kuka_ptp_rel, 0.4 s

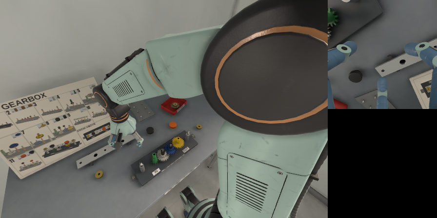R joints -16 1 113 -4 56 -9, 367 105 101, -1 0 -100, 89 46 -1, 79, tips 0 -51 147, 40 23 147, -39 23 147. Torso joints 165. Base. Camera 46 161 569, 58 -43 -69, -60 -80 0

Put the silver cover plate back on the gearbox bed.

PTP_REL {A1 -4.20, A2 10.97, A3 -10.97, A4 -1.29, A5 0.15, A6 20.77}
GRIP(60.3)
SET_thumb({thumb_x 0.0, thumb_y 5.2, thumb_z -0.6})
SET_index({index_x -5.7, index_y -3.7, index_z -1.5})
SET_middle({middle_x 6.7, middle_y -3.8, middle_z -1.5})
